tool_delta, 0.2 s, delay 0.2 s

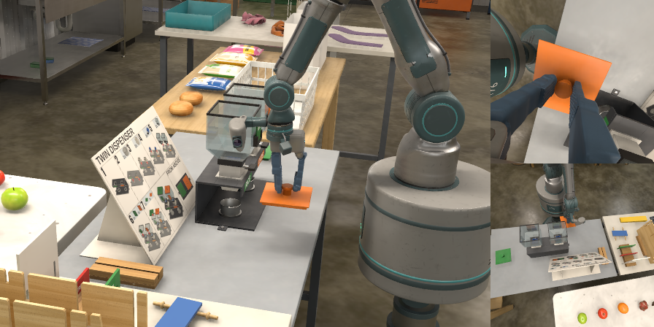R 126 734 1633, 9 100 -2, -98 9 16, 28. Base. Camera 888, 2 38 92, 100 -4 0

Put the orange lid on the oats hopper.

R456483382502491416472 B500500500
